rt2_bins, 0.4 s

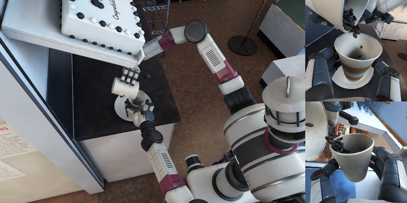R 560 -383 247, 37 91 17, -37 -3 93, 67, tips 0 -47 145, 23 39 147, 0 37 146, -23 36 146. L 513 -374 125, 8 -97 -22, -100 -8 2, 64, tips 0 41 145, 23 -41 146, 0 -40 146, -23 -40 147. Camera 592 173 952, -15 -54 -83, -97 23 3

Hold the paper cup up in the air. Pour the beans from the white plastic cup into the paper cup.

0 120 131 131 111 95 135 150 128 128 128 128 128 128 128 128 128 128 128 128 128 128 128 128 128 128 156 128 128 128 128 128 128 128 128 128 128 128 128
